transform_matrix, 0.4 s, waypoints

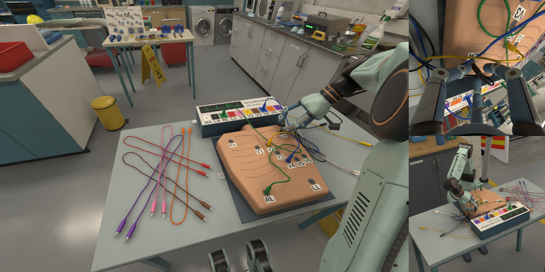R 432 -206 93, 14 54 -83, 21 80 56, 26, tips 0 -20 147, 18 12 146, -19 12 147. Base. Head -13 46. Camera 80 192 484, 68 -16 -72, -22 -97 0
matrix: -0.968 0.212 0.137 0.432 0.252 0.801 0.542 -0.206 0.004 0.559 -0.829 0.093; gripper: 0.026; thumb: 0.000 -0.020 0.147; index: 0.018 0.012 0.146; middle: -0.019 0.012 0.147
base: 0.000 0.000 0.000
head: -0.225 0.799

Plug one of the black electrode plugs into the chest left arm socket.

matrix: -0.967 0.252 0.025 0.434 0.253 0.963 0.097 -0.199 0.000 0.100 -0.995 0.103; gripper: 0.024; index: 0.017 0.010 0.146; middle: -0.017 0.010 0.147
head: -0.223 0.799
